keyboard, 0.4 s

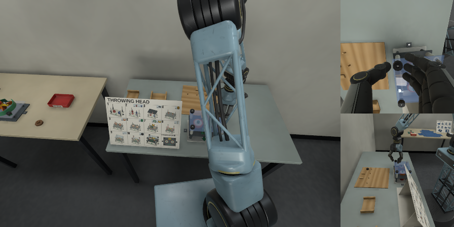R 303 741 606, 0 100 0, -21 0 -98, 33, tips 0 -29 176, 30 27 178, 0 27 178, -30 27 178. Base. Camera 1714, 0 79 62, 100 0 0

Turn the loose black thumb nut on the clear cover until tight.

> a1 s1 q43 x1
